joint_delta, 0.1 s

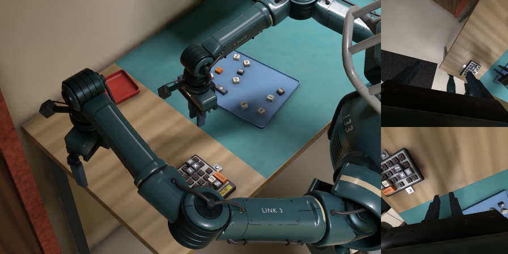R joints 96 11 -103 77 -82 79 2, 504 -12 80, 1 0 -100, 89 -46 0, 23. L joints 120 43 -103 64 -73 106 -159, 536 339 307, 0 0 -100, 0 -100 0, 110. Torso joints 386. Base. Camera 0 896 1340, 31 -54 -78, -88 -48 -2

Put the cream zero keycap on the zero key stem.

R498571493497498504480500 B500500500
